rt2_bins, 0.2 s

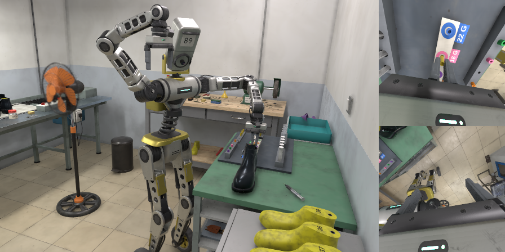R 251 -316 516, 0 0 -100, 0 -100 0, 110. L 421 257 76, 1 0 -100, -93 -36 -1, 10. Base. Camera 1168 -1156 624, -63 72 -28, 74 67 4

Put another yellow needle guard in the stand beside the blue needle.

0 128 128 128 128 128 128 0 128 128 122 128 128 128 236 128 128 128
